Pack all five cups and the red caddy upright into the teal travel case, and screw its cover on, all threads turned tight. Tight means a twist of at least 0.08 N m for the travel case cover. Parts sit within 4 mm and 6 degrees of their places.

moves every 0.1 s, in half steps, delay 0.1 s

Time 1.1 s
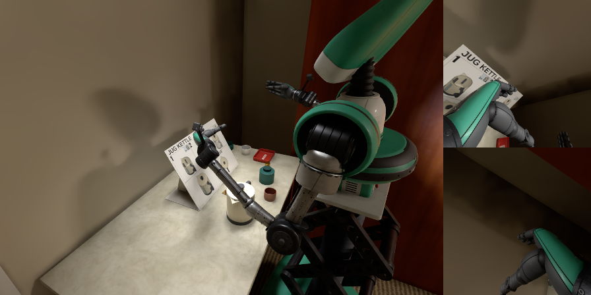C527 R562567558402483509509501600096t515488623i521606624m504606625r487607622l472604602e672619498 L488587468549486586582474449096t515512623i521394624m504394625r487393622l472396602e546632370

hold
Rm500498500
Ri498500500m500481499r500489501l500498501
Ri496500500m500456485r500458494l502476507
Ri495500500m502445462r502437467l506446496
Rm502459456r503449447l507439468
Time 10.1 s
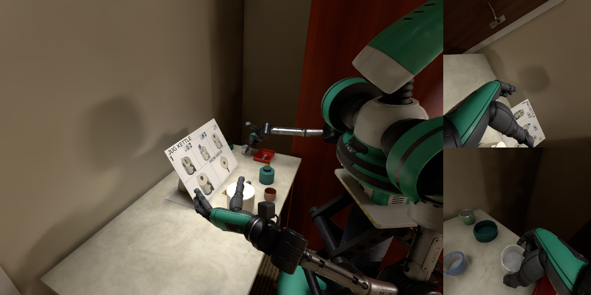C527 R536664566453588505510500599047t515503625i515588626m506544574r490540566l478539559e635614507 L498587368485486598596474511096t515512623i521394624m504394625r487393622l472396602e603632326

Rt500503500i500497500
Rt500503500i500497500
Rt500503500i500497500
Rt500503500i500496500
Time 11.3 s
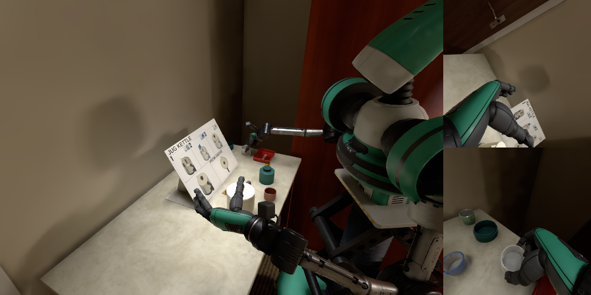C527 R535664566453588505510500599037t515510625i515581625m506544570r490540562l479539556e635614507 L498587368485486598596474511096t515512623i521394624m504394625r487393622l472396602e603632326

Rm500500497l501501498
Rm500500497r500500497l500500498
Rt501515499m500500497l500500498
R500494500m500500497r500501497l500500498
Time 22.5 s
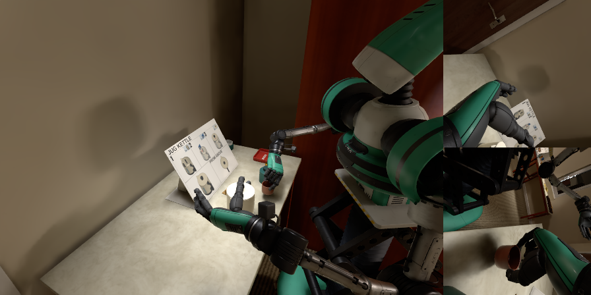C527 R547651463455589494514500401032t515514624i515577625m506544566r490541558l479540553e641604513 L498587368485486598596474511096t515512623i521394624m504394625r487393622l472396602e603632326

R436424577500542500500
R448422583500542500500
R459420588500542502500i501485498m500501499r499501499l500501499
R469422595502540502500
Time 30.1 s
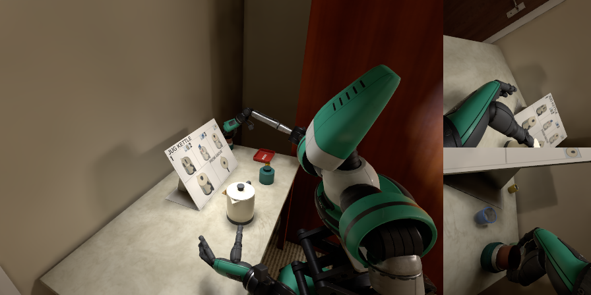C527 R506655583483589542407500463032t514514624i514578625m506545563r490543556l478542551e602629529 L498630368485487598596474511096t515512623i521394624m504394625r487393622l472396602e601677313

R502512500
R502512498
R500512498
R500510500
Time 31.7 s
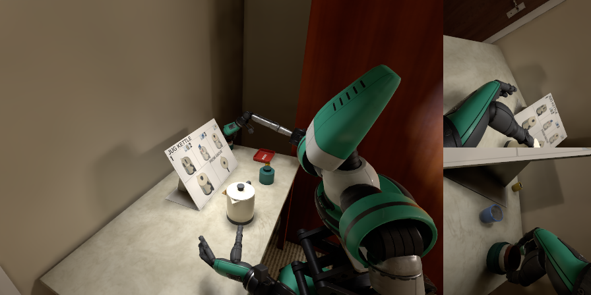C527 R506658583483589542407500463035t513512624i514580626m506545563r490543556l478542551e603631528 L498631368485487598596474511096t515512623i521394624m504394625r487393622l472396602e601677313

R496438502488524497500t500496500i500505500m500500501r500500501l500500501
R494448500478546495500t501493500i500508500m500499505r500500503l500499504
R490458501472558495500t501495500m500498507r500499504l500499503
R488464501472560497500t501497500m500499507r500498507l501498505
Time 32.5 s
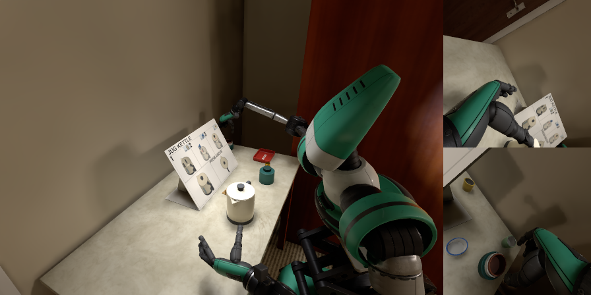C527 R503642583505599513405500531046t515505624i514588626m506543573r490542563l478540557e595612531 L498630368485487598596474511096t515512623i521394624m504394625r487393622l472396602e601677313

R474486503475560513500
R472490505475560517500r500499501l501500501
R470500508477560521500r500499501
R467508512477558523500
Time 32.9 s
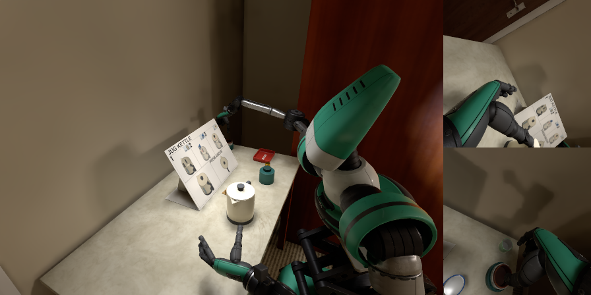C527 R496641584493600493430500572046t515505624i514588626m506543574r490540565l479540559e591605530 L498630368485487598596474511096t515512623i521394624m504394625r487393622l472396602e601677313

R461522518479556527500r500500501l500499501
R459536524480556531500
R460558536482554535500
R464570544484550537500
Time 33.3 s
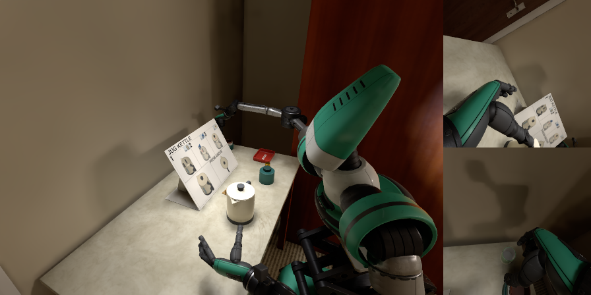C527 R488648588471595487459500591046t515505624i515588626m506543574r490540566l478539560e586601529 L498630368485487598596474511096t515512623i521394624m504394625r487393622l472396602e601677313

R476558537490538530500
R489532519495526520500
R500510506499514510500
R502502502
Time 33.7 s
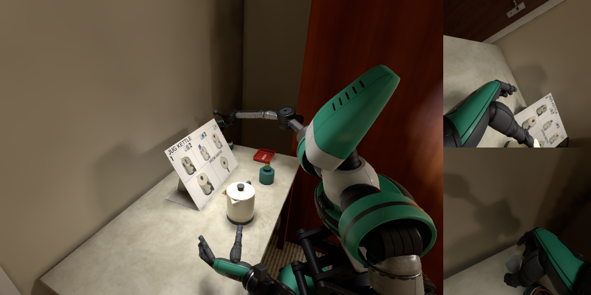C527 R484656593454588490479500598046t515505624i515588626m506543574r490540566l478539560e583602528 L498630368485487598596474511096t515512623i521394624m504394625r487393622l472396602e601677313

hold
hold
hold
hold
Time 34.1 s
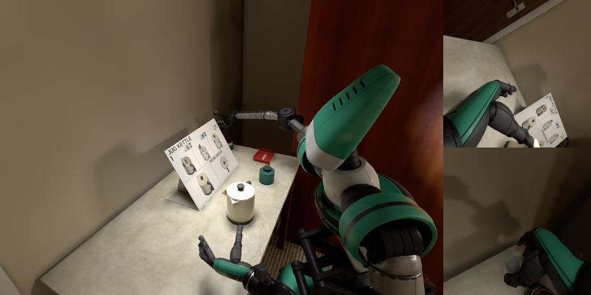C527 R484656593454588490479500598046t515505624i515588626m506543574r490540566l478539560e583602528 L498630368485487598596474511096t515512623i521394624m504394625r487393622l472396602e601677313

hold
hold
R504514498t500502500i501499500
R508526496t500504500i501496500
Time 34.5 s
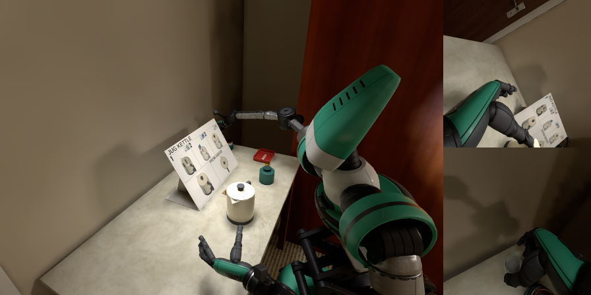C527 R484658593454588490479500598044t515506624i515588626m506543574r490540566l478539560e583603528 L498630368485487598596474511096t515512623i521394624m504394625r487393622l472396602e601677313

R508534498t500504500
R504530500t500504500i500496500
R500522500t500504500i500496500
R500510500t500504500i500496500
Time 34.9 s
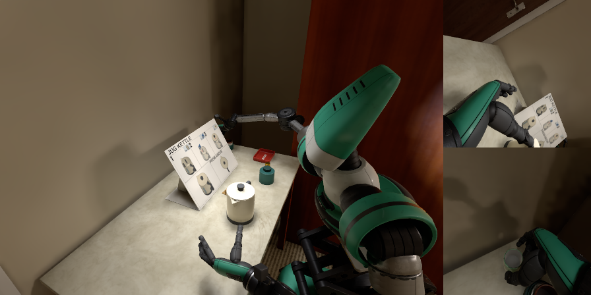C527 R485663593454588490479500598038t515510624i515583626m506543574r490540566l478539560e583604529 L498630368485487598596474511096t515512623i521394624m504394625r487393622l472396602e601677313

Rt500504500i500496500
R502500500t500503500i500495500
Rt500503500i500495500
Rt500504500i500495500
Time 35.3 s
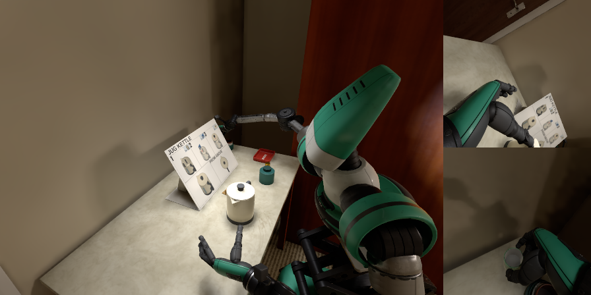C527 R485664593454588490479500598030t515515624i515577626m506543574r490540566l478539560e583604529 L498630368485487598596474511096t515512623i521394624m504394625r487393622l472396602e601677313

Rt500504500i500495500
Rt500504500i500499500
Ri500496499
Rt501508499i501490498m500500498r500500498l501501498
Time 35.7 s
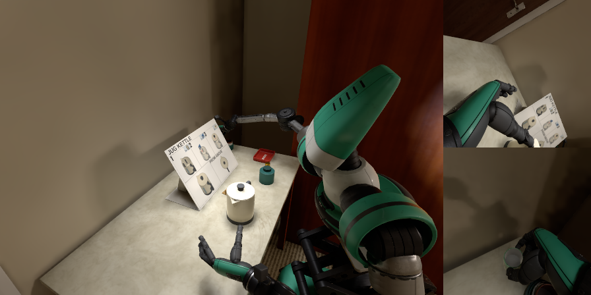C527 R485664593455588490479500598028t515516625i515575625m506543574r490540566l478539560e583604529 L498630368485487598596474511096t515512623i521394624m504394625r487393622l472396602e601677313

Rt501514498i501485497m500500497r500500497
Rm500500497l501500497
Rt501515497i502485497m500500497r500500497l501500498
Ri502485497m500500497r500500497l500500498
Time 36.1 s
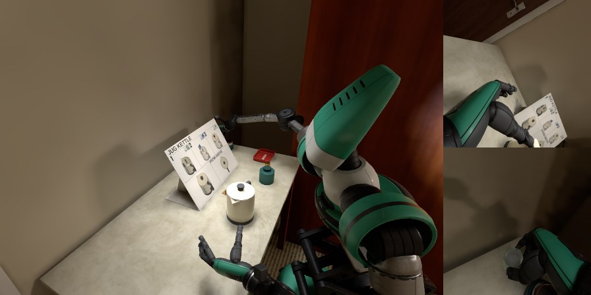C527 R485664593455588490479500598026t515517624i515574625m506543570r490540563l479539557e583604529 L498630368485487598596474511096t515512623i521394624m504394625r487393622l472396602e601677313

Rm500500497r500500497l500500498
R498498498m500500497r500500497l500500498
hold
Rm500500497r500501497l500501498
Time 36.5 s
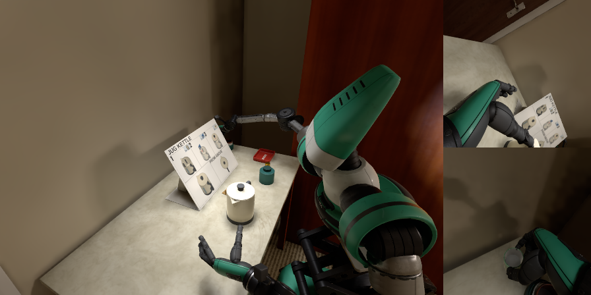C527 R485664593455588490478500598026t515517624i515574625m506544567r490540560l479540554e583604528 L498630368485487598596474511096t515512623i521394624m504394625r487393622l472396602e601677313

R502498500
hold
R502486500m500501498r500501498l500501498
R500462500
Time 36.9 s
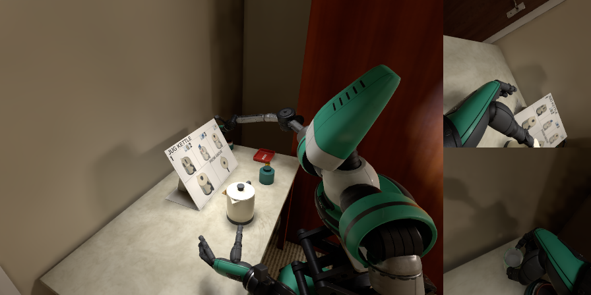C527 R485662593455589490479500598027t515517624i515574625m506544564r490541557l478541552e583604529 L498630368485487598596474511096t515512623i521394624m504394625r487393622l472396602e601677313

R510436497500504502500e530508508
R527414489498508502500m500501499r499501499e549524513
R549414481498516500500
R567428474498522500500
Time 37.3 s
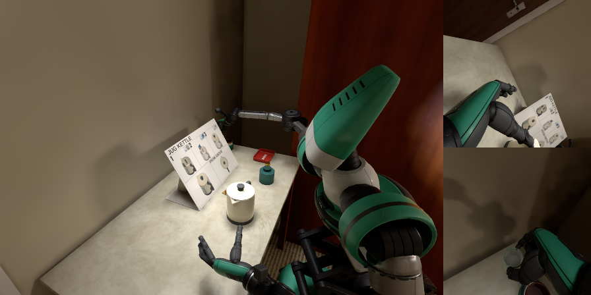C527 R490647591453588492484500599027t515517624i515574625m506545563r490542556l478542551e593609531 L498630368485487598596474511096t515512623i521394624m504394625r487393622l472396602e601677313

R584464468498526500500
R594502467500526500500e561614485
R584524470500522498500
R561526479500516498500
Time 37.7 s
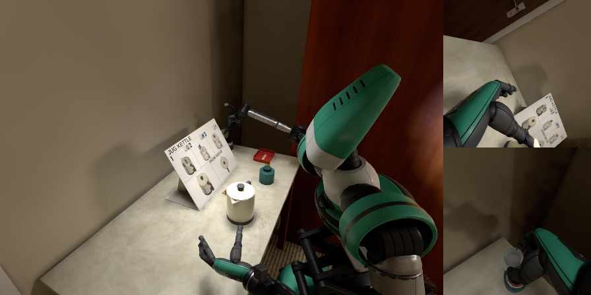C527 R507645585452588501502500600027t515517624i515574625m506545563r490542556l478542551e605631528 L498630368485487598596474511096t515512623i521394624m504394625r487393622l472396602e601676313

R533518486
hold
R502502498498500500500
hold
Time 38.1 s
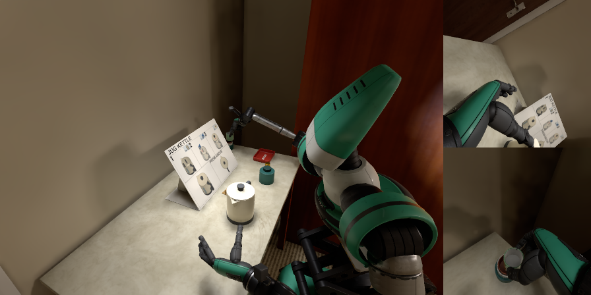C527 R511647583452588502505501600027t515517624i515574625m506545563r490542556l478542551e608635527 L498630368485487598596474511096t515512623i521394624m504394625r487393622l472396602e601676313

hold
hold
hold
hold
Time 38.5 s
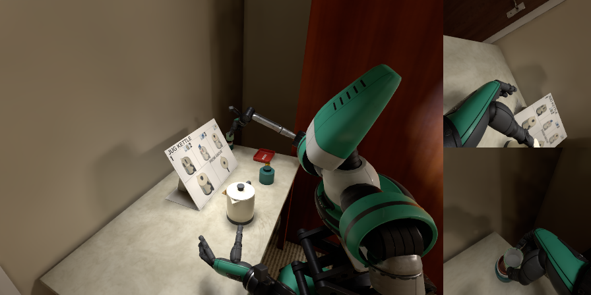C527 R511647583452588502505501600027t515517624i515574625m506545563r490542556l478542551e608635527 L498630368485487598596474511096t515512623i521394624m504394625r487393622l472396602e601676313

R498500500
R494500500
R490500499
R488502499
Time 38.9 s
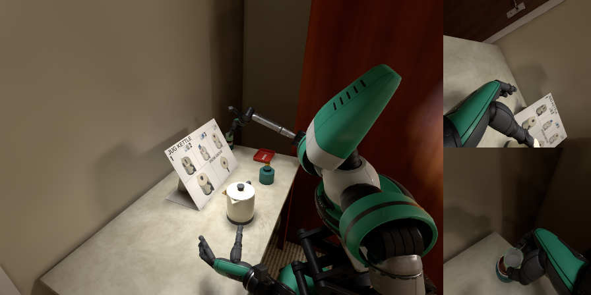C527 R510647583452588502505501600027t515517624i515574625m506545563r490542556l478542551e607634527 L498630368485487598596474511096t515512623i521394624m504394625r487393622l472396602e601676313

R488502499
R490502501
R494506502
R498510500
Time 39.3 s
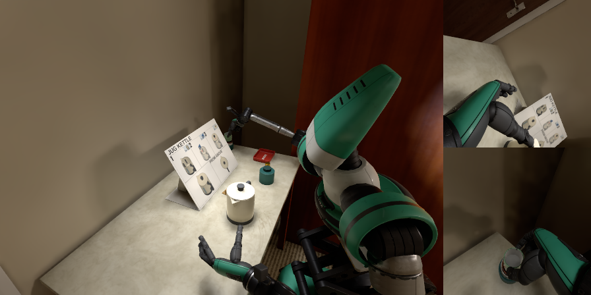C527 R508649583453588502505501600027t515517624i515574625m506545563r490542556l478542551e606633528 L498630368485487598596474511096t515512623i521394624m504394625r487393622l472396602e601676313

R500510498
R500510500
R500512500
R500512500
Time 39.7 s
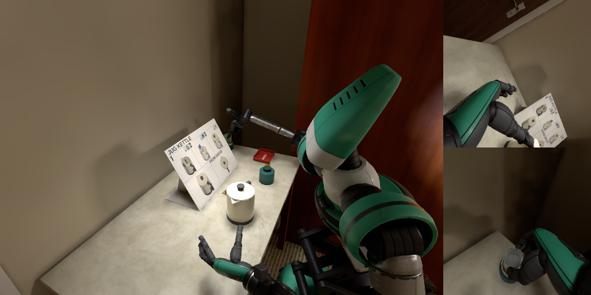C527 R508651583452588502505501600027t515517624i515574625m506545563r490542556l478542551e606634527 L498630368485487598596474511096t515512623i521394624m504394625r487393622l472396602e601676313

R500512500
R500510500
R502510500
R502510500
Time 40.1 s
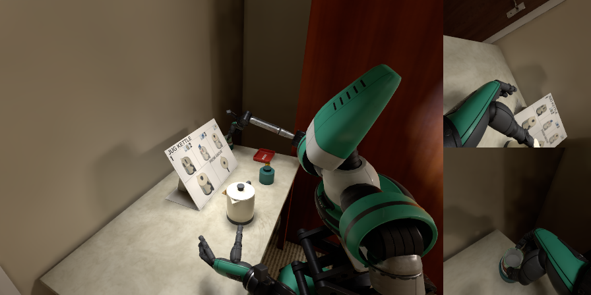C527 R508653583453588502505501600027t515517624i515574625m506545563r490542556l478542551e606634527 L498630368485487598596474511096t515512623i521394624m504394625r487393622l472396602e601676313

R500512500
R500512500
R500510500
R502510500
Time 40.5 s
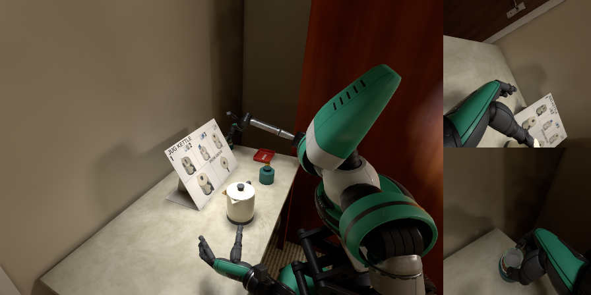C527 R508656583452588502505501600027t515517624i515574625m506545563r490542556l478542551e607635527 L498630368485487598596474511096t515512623i521394624m504394625r487393622l472396602e601676313

R502512500
R500510500
R500506500
hold
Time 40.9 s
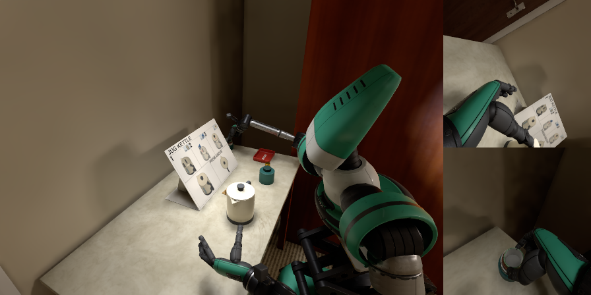C527 R508658584452588502505501600027t515517624i515574625m506545563r490542556l478542551e607636526 L498630368485487598596474511096t515512623i521394624m504394625r487393622l472396602e601676313

hold
hold
hold
hold
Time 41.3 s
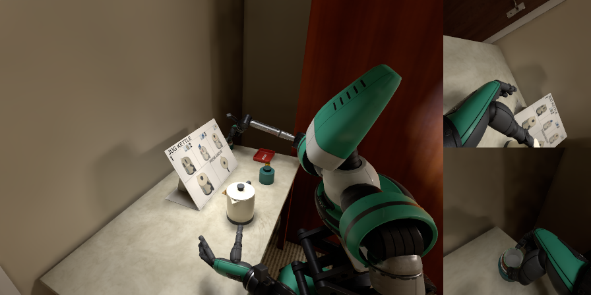C527 R508658584452588502505501600027t515517624i515574625m506545563r490542556l478542551e607636526 L498630368485487598596474511096t515512623i521394624m504394625r487393622l472396602e601676313

hold
hold
R500502500t500510499i501489499
R500504500t500503500i500497500
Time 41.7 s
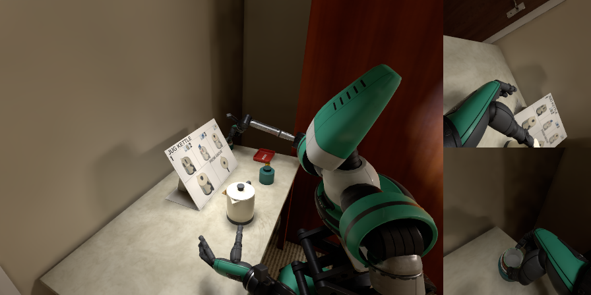C527 R508658584452588502505501600027t515517624i515574625m506545563r490542556l478542551e607636526 L498630368485487598596474511096t515512623i521394624m504394625r487393622l472396602e601676313

R500502500t500499500i500501500
R500496500t500499500i500502500
R500472500t500499500i500502500
R498448494500494500500t500498500i500502500
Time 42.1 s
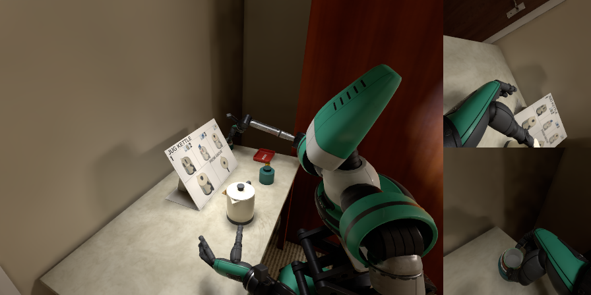C527 R508656584452588502505501600030t515515624i515576626m506545563r490542556l478542551e607636527 L498630368485487598596474511096t515512623i521394624m504394625r487393622l472396602e601676313

R492448454500470500500t500494500i500506500m500499502r500499502l500499501e510498501
R487468413500444498500i500508500m500498506r500499504l500499503
R486504391502432498500m500498507r500498507
R486528393502434500500m500499507l501498506
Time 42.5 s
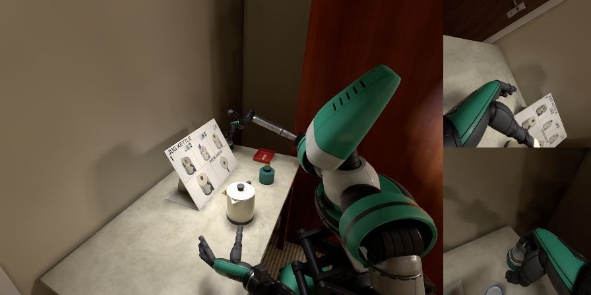C527 R505651566456589485468500595039t515510624i515584626m506543569r490540561l478540554e610639525 L498630368485487598596474511096t515512623i521394624m504394625r487393622l472396602e601677313

R490538417500448500500m500500506r500500504l501500503
R495526448498466500500r500501503l500500503
R497514476498484500500r500500502l500500502
Rr500500502l500500502
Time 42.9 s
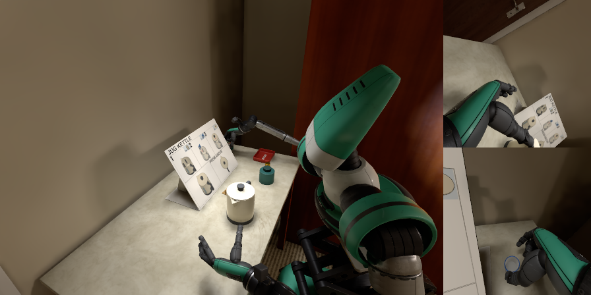C527 R504655556460589476449500586040t515509624i515584626m506543574r490540565l478540558e613643523 L498630368485487598596474511096t515512623i521394624m504394625r487393622l472396602e601677313

R500502500500498500500
R500500500m500500501l501500501
hold
hold
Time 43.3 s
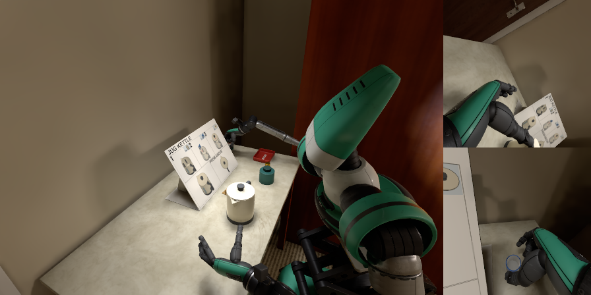C527 R504656556460589476449500586040t515509624i515584626m506543574r490541566l479540559e613643523 L498630368485487598596474511096t515512623i521394624m504394625r487393622l472396602e601677313

hold
R502514500t500505500i499495500
R504528502500500502500
R504536502i500495500e512510493
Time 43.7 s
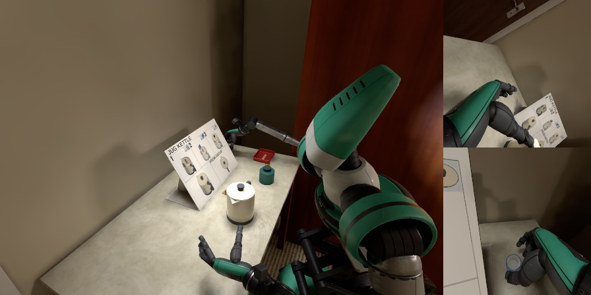C527 R505658556460588476449500586035t515512624i515581626m506543575r490541566l479540559e614645522 L498630368485487598596474511096t515512623i521394624m504394625r487393622l472396602e601677313

R502532500t500504500i500495500
R500522500i500495500
R500512500t500503500i500494500
Rt500504500i500494500
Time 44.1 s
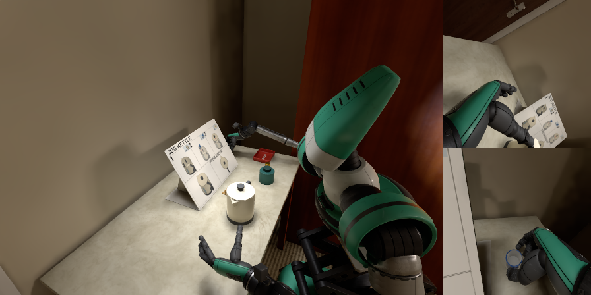C527 R505663556459588476449500586027t515516624i515574626m506543575r490541566l479540559e615646521 L498630368485487598596474511096t515512623i521394624m504394625r487393622l472396602e601677313

Rt500504500i500494500
Rt500504500i500494500
Rt501500500i500498500
Rt501506499i501493498m500500499r500500499
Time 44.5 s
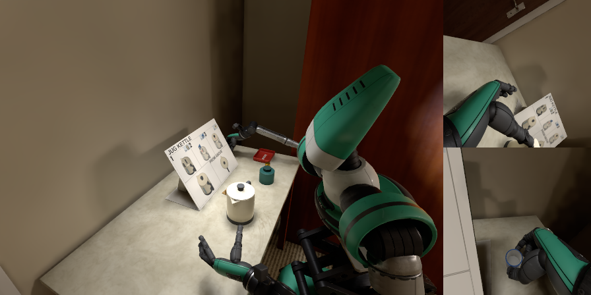C527 R505663556459588476449500586024t515518625i515571626m506543574r490541566l479540559e615646521 L498630368485487598596474511096t515512623i521394624m504394625r487393622l472396602e601677313

Rt501512498i502488497m500500497r500500497l500500497
Rt501516497i502486496
Rm500500497r500500497
Ri501486496m500500497r500500497l501501498
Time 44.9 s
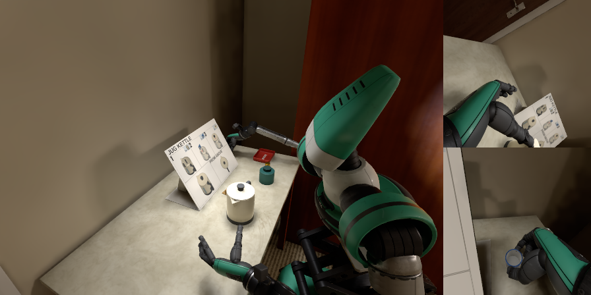C527 R505663556459588476449500586022t515519624i515570625m506543571r490540563l479540557e615646521 L498630368485487598596474511096t515512623i521394624m504394625r487393622l472396602e601677313

Rm500500497l501501498
Ri502486497m500500497r500500497l501501498
Rm500500497l500500498
Rm500500497r500501497l500500498
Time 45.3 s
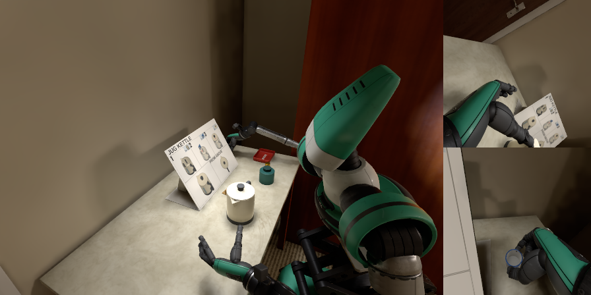C527 R505663556459588476449500586022t515519624i515570625m506543567r490540560l479541554e615646521 L498630368485487598596474511096t515512623i521394624m504394625r487393622l472396602e601677313

R502498498
Rm500500497r500501498l500501498
hold
hold
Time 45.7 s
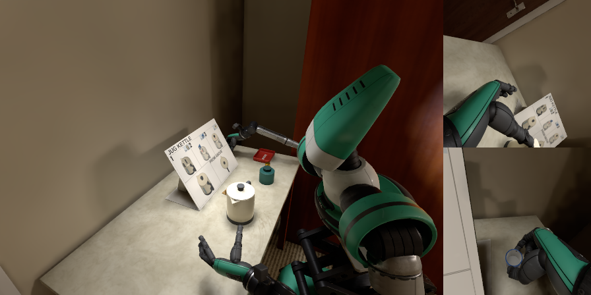C527 R505663556459588476449500586022t515519624i515570625m507543564r490541557l478541552e616646521 L498630368485487598596474511096t515512623i521394624m504394625r487393622l472396602e601677313

R500476502498502500500m500501499r500501499
R502450506498504500500
R503426522500518500500
R508416542500534500500
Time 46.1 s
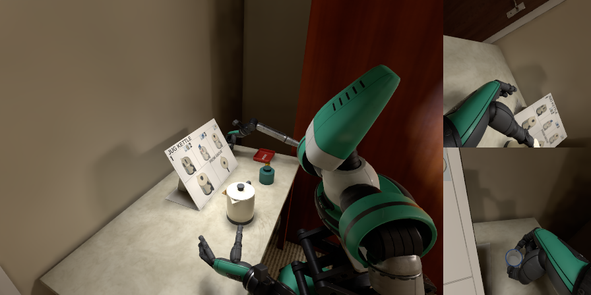C527 R505653559457588479456500590022t515519624i515570625m506544563r490542557l478542551e613643523 L498630368485487598596474511096t515512623i521394624m504394625r487393622l472396602e601677313

R513420563500546500500
R516436573500550500500
R522470585500552498500e481460517
R523498587500548498500e487466513
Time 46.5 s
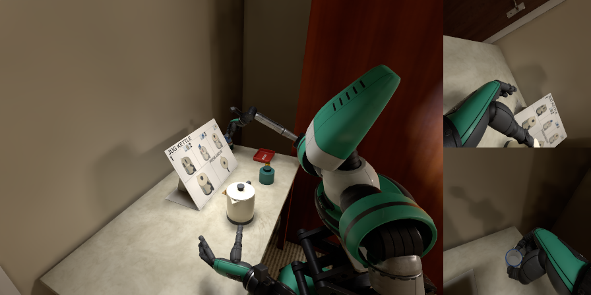C527 R509643575453588495490501599022t515519624i515570625m506544563r490542557l478542551e608636527 L498630368485487598596474511096t515512623i521394624m504394625r487393622l472396602e601677313

R520514569500538498500
R512516543500526500500
R505510518
hold
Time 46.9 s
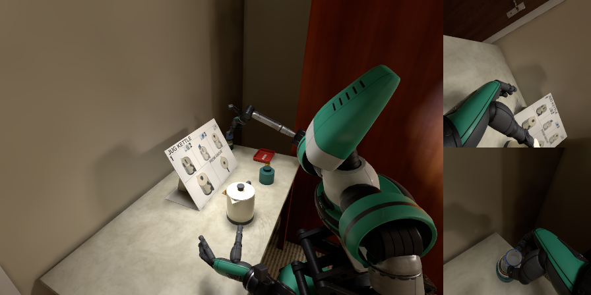C527 R511645584453588502505501600022t515519624i515570625m506544563r490542557l478542551e607633528 L498630368485487598596474511096t515512623i521394624m504394625r487393622l472396602e601677313

hold
hold
hold
hold
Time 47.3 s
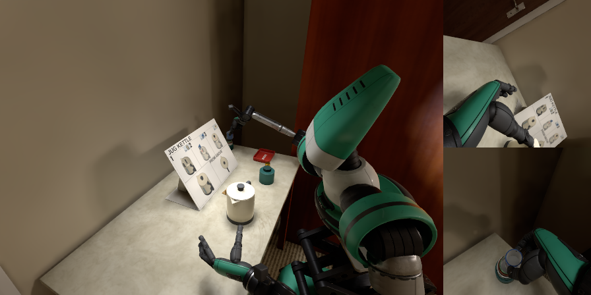C527 R511645584453588502505501600022t515519624i515570625m506544563r490542557l478542551e607633528 L498630368485487598596474511096t515512623i521394624m504394625r487393622l472396602e601677313

hold
R498500500
R494502500
R490502499
